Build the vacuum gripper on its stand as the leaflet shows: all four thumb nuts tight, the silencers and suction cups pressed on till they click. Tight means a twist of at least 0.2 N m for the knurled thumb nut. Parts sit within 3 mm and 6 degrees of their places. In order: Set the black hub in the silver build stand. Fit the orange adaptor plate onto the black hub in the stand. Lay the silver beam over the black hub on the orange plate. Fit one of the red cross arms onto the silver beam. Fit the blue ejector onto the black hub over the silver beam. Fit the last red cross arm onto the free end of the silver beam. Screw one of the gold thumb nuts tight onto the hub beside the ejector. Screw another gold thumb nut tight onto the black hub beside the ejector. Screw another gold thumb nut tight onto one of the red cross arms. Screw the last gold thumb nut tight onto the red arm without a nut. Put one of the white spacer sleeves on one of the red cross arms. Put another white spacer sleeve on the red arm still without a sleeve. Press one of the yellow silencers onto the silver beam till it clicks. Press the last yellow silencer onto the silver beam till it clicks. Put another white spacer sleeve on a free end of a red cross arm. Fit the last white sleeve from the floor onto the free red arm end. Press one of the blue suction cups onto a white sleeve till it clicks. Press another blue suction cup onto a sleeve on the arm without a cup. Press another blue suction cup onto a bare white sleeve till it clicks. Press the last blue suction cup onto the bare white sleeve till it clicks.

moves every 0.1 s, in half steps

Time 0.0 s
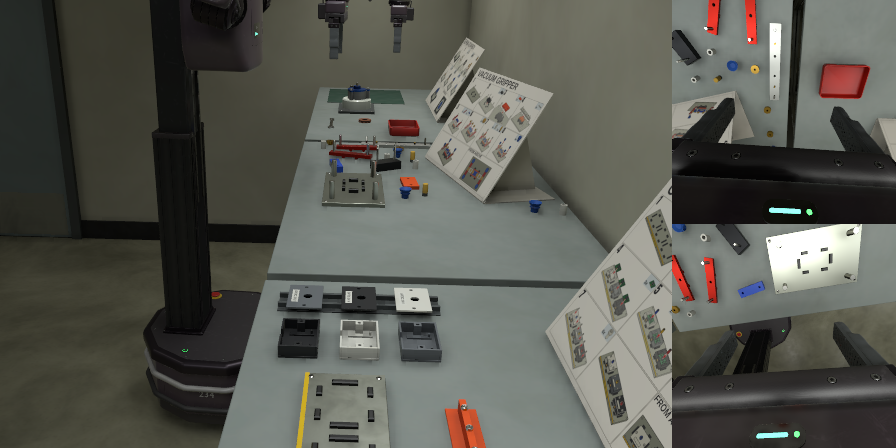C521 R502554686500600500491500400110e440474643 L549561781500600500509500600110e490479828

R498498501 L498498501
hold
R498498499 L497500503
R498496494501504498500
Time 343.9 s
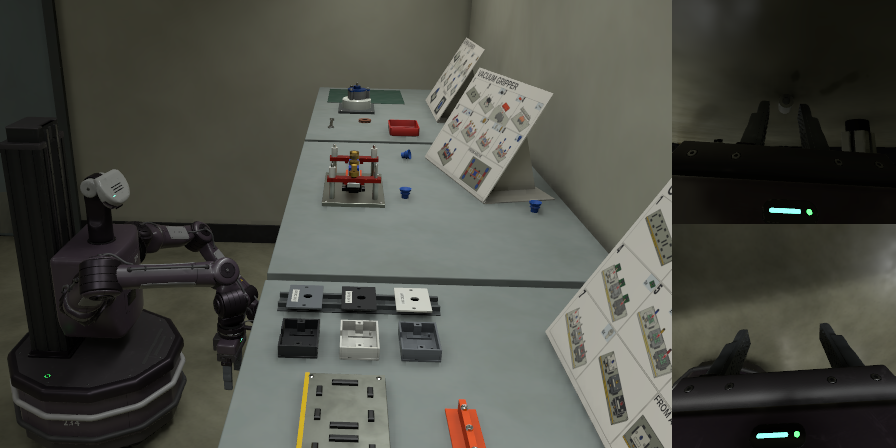C521 R439752625500600500487500401079e366673608 L454845780537571439585500552032e378737833

L500506500
L500502500500500500497
hold
L500498500500500500495
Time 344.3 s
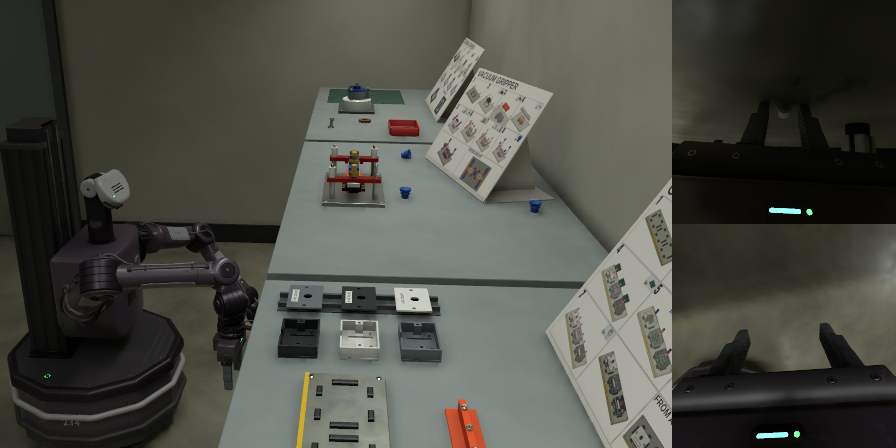C521 R439752625500600500487500401079e366673608 L454846780537570439585500552029e379738832

L498498500502500500495
hold
L500498500500500500495
hold
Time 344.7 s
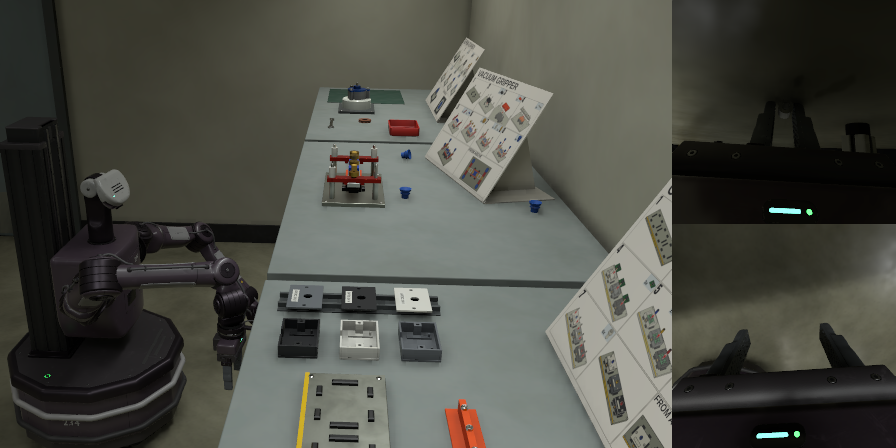C521 R439752625500600500487500401079e366673608 L454846780537571440585500552019e379738832

L500498500500500500495
hold
L500498500500500500495
hold
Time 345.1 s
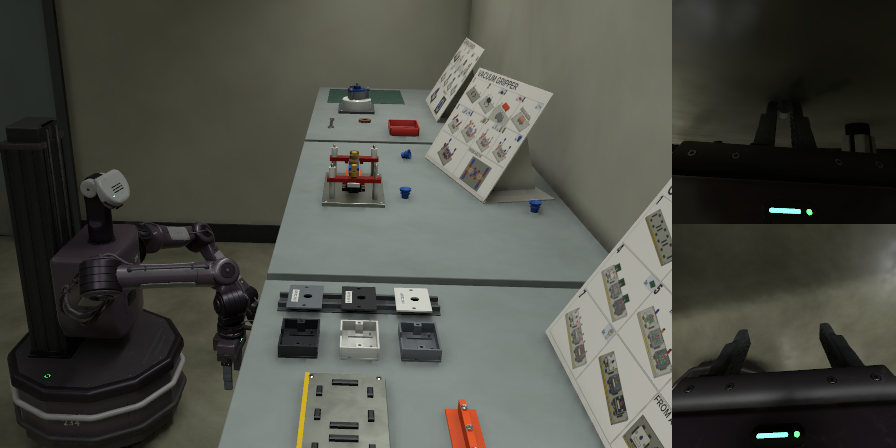C521 R439752625500600500487500401079e366673608 L454846780537571440585500552014e379738832

hold
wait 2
L500482498
L500466498
L500464502502502498500
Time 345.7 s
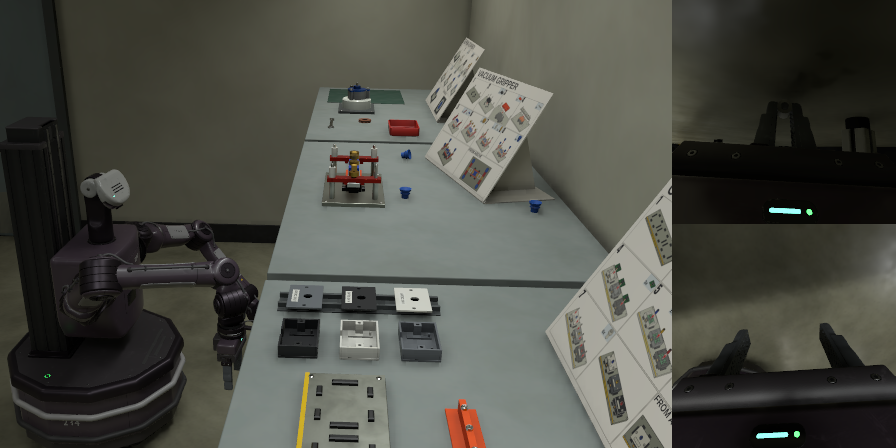C521 R439752625500600500487500401079e366673608 L454842780537571440585500552014e377735834

L500472500503506493500
L500474500506514489500
L500474500511522483500
L500472500514526479500
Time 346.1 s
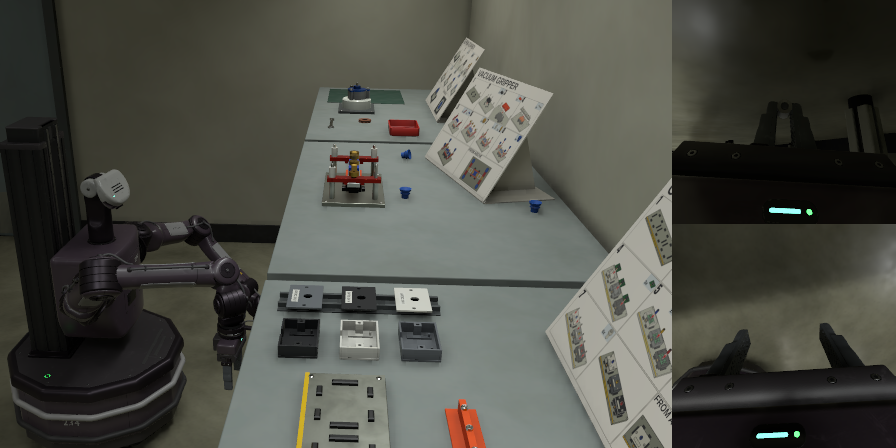C521 R439752625500600500487500401079e366673608 L454836780537571440590490543014e376732836

L498470498513526477500
L500468498513526477500
L500468498515528476500
L499466496515530474500
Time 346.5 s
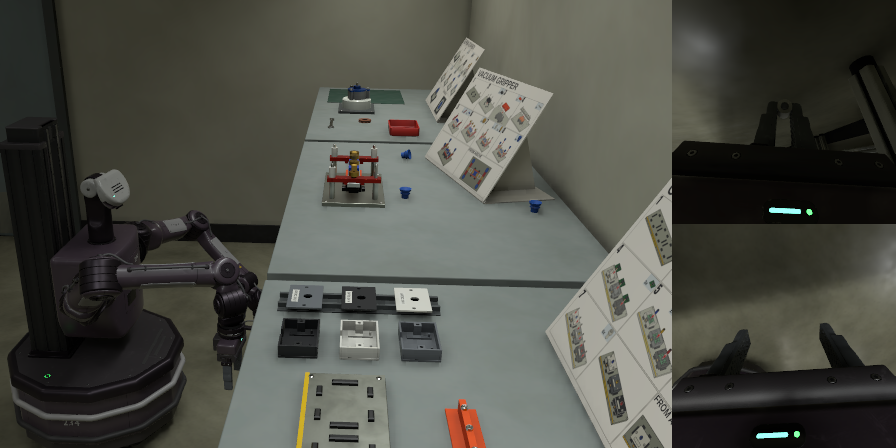C521 R439752625500600500487500401079e366673608 L454830779537571440593470522014e374728838

L498466492517532474500
L498466490518532471500
L499462488518534470500
L497462486518536470500
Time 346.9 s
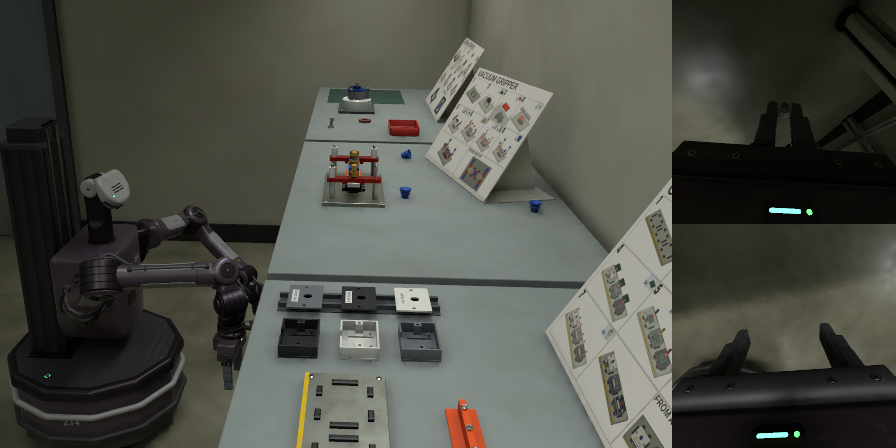C521 R439752625500600500487500401079e366673608 L454822777537571440586449493014e372724839

L497460486520538469500
L496460482521540467500
L495460478521542465500
L495460477521542465500
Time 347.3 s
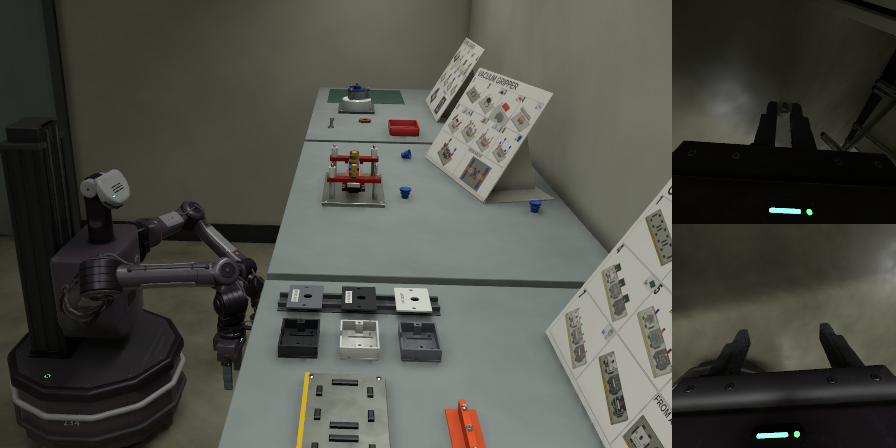C521 R439752625500600500487500401079e366673608 L453814774537571440563433460014e370720841

L496458474523542462500
L496458474523544462500
L496460474523544462500
L495460475521542465500e494498501
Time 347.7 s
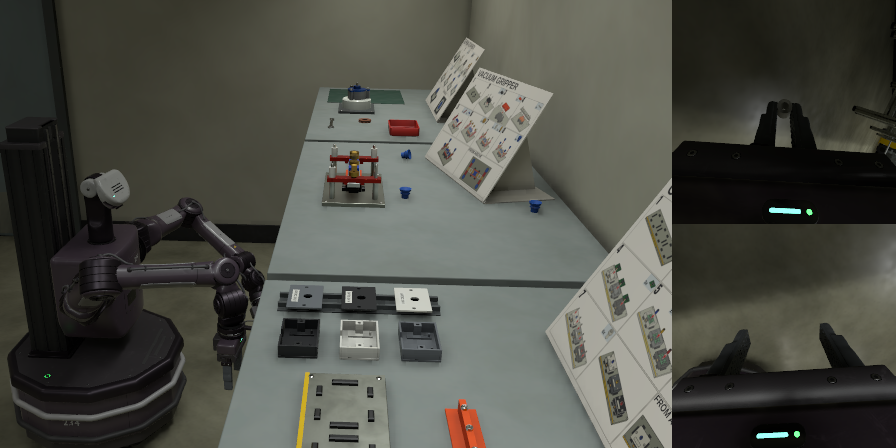C521 R439752625500600500487500401079e366673608 L452805768537571440525430433014e369717841

L495460475521542465500
L495462477521542465500
L497460476521540465500
L497464476521538467500
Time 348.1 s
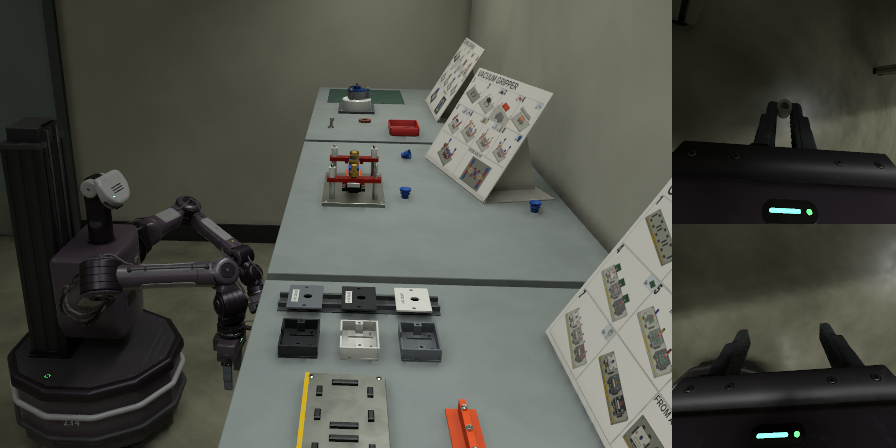C521 R439752625500600500487500401079e366673608 L451796763537571440483441421014e367715842

L495466477520538467500
L495466478518536470500
L496466480518534471500
L496468482517532474500
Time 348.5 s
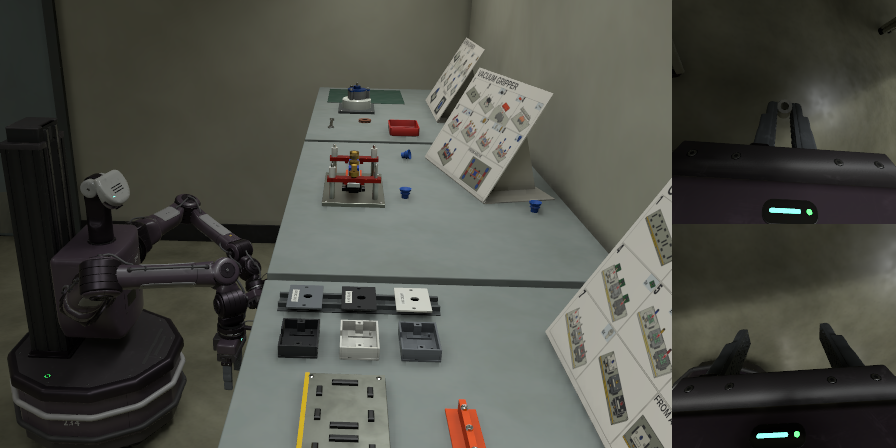C521 R439752625500600500487500401079e366673608 L450789758537571440449461423014e367713842

L498472482515530474500
L496474482515528474500
L496474482515528476500
L497474484514526479500
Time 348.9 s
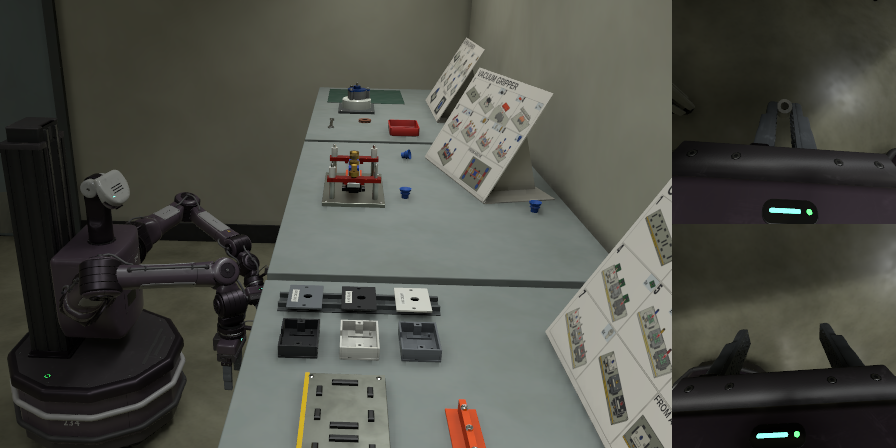C521 R439752625500600500487500401079e366673608 L450783754537571440427482434014e368712841

L497476484512526479500e504484499
L497478488510522481500
L498480490509518484500
L499488494506510490500
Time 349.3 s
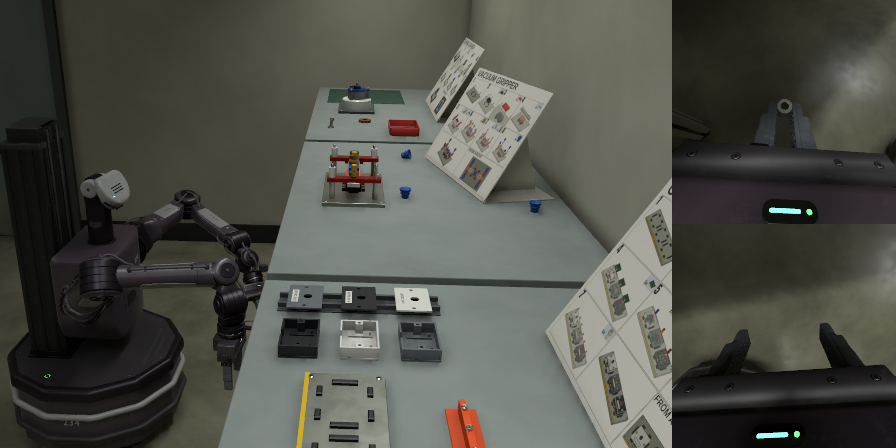C521 R439752625500600500487500401079e366673608 L449779751537571439416498446014e368709841

hold
hold
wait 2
R500492500e502494502 L500492498e502494500
R500486500e502488502 L500486498e502486500
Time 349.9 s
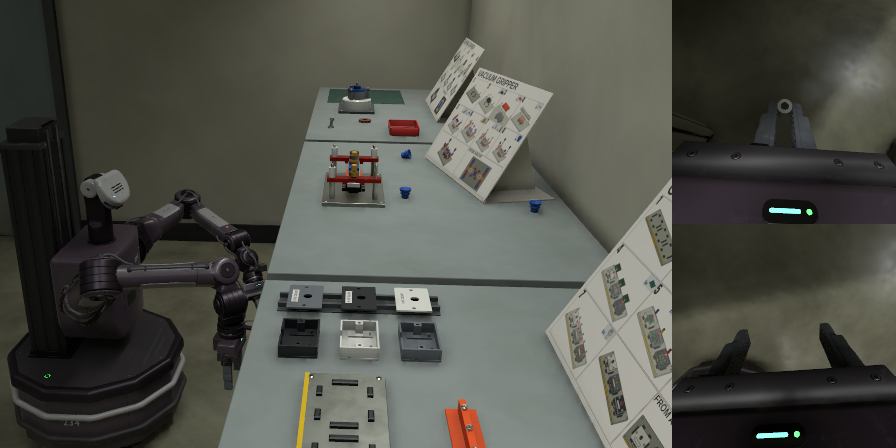C521 R439751625500600500487500401079e366672608 L450778751537571440415500447014e369708841

R498480500e502480502 L498480500e502480500
R498474500e504474499 L498474500e502474500
R498466500e504470499 L500466500e502468500
R500464500e502464502 L500464500e504462499
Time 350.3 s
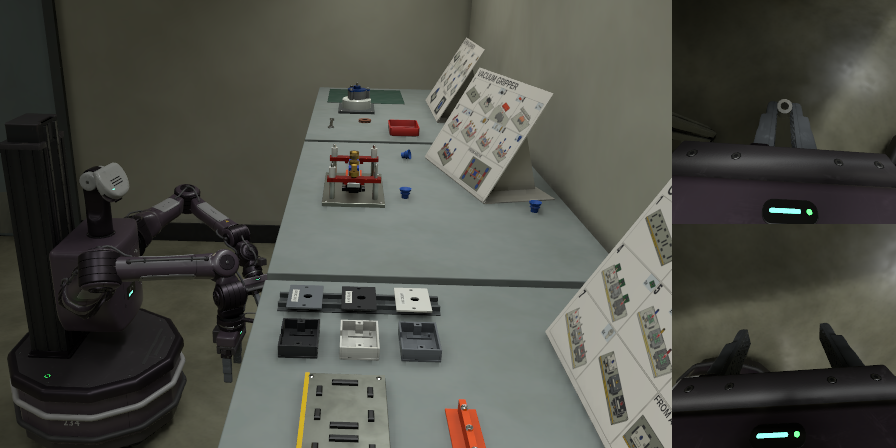C521 R439745625500600500487500401079e366667608 L449772751537571440415500447014e369703841

R500458500e503460503 L498458500e502458500
R498450500e503458503 L498450500e500458500
R498448500e501458504 L500448500e500460500
R500454500e503460503 L500454500e502460500
